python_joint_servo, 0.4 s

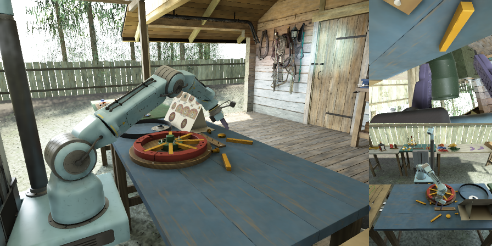R joints -15 59 23 58 -79 71 -113, 761 219 100, 47 -32 -82, 55 83 0, 52. Torso joints 509. Base. Camera 96 -670 413, 42 87 -25, 90 -44 -3
arm.servo_j([-0.256, 1.025, 0.408, 1.011, -1.378, 1.232, -1.966])
arm.gripper.move(0.052)
torso.move(0.509)
base.move(0.000, 0.000, 0.000)

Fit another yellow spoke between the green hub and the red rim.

arm.servo_j([-0.215, 1.091, 0.436, 0.972, -1.413, 1.024, -2.049])
